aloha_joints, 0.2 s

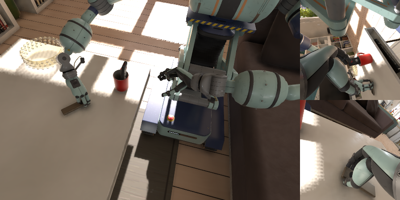R joints -10 65 -10 73 -65 50 92, 375 -545 16, 8 -2 -100, 65 76 4, 31, tips 15 23 124, 24 68 126, 6 69 125, -10 41 60. L joints 71 20 -100 107 -60 25 51, 326 -172 209, 29 -80 -52, 94 33 2, 76, tips 15 -1 124, 24 -92 125, 7 -92 125, -10 -40 66. Torso joints 70. Camera 799 -153 761, -57 -8 -82, -23 97 7
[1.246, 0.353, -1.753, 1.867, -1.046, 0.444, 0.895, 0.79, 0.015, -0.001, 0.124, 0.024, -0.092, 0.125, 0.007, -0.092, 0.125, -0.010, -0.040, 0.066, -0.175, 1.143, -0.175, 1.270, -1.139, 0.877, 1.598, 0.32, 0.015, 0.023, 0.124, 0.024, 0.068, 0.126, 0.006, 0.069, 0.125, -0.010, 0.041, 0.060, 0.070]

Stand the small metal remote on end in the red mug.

[1.246, 0.353, -1.753, 1.868, -1.046, 0.443, 0.895, 0.79, 0.015, -0.001, 0.124, 0.024, -0.092, 0.125, 0.007, -0.092, 0.125, -0.010, -0.040, 0.065, -0.170, 1.148, -0.170, 1.260, -1.120, 0.901, 1.608, 0.17, 0.017, 0.044, 0.119, 0.022, 0.057, 0.123, 0.006, 0.060, 0.122, -0.010, 0.042, 0.057, 0.070]
